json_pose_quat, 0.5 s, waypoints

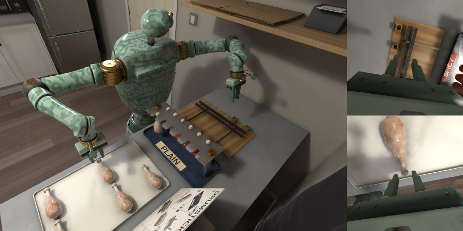R 327 -476 55, -1 0 -100, -2 -100 0, 36. L 544 231 196, 26 -1 -97, -2 -100 0, 36. Base. Camera 865 -545 754, -52 52 -68, 66 75 6
{"right": {"position": [0.327, -0.476, 0.055], "rotation": [0.001, 1.000, -0.010, -0.003], "gripper": 0.036}, "left": {"position": [0.544, 0.231, 0.196], "rotation": [0.002, 0.991, -0.010, 0.132], "gripper": 0.036}, "base": [0.000, 0.000, 0.000]}

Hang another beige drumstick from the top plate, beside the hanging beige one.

{"right": {"position": [0.327, -0.475, 0.028], "rotation": [0.000, 1.000, -0.010, -0.005]}, "left": {"position": [0.545, 0.231, 0.196]}, "base": [0.000, 0.001, 0.001]}
